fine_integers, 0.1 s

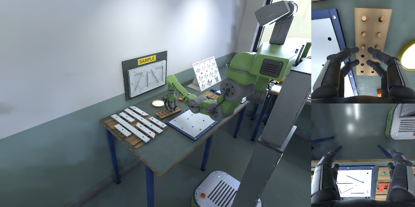R 149 -602 129, 0 0 -100, 0 100 0, 126, tips 18 -74 147, 18 74 147, -18 74 147, -18 -74 147. L 591 72 57, 0 0 -100, 99 -12 0, 19, tips 18 18 147, 18 -18 146, -18 -17 147, -18 17 147. Base. Camera -185 959 809, 63 -59 -51, -68 -73 0
14912,-60160,12883,-3,-31404,-29,12610,1844,-7384,14667,1842,7368,14672,-1842,7367,14672,-1842,-7366,14673,59122,7222,5710,-23473,-20834,-5,1926,1848,1757,14653,1842,-1769,14618,-1842,-1706,14659,-1842,1702,14662,0,0,0

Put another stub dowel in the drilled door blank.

14943,-60155,12878,-2,-31400,-21,12610,1844,-7381,14669,1842,7362,14674,-1842,7362,14674,-1842,-7362,14675,59127,7172,5649,-23477,-20848,-22,1936,1848,1759,14626,1842,-1832,14605,-1842,-1736,14669,-1842,1730,14671,6,0,3
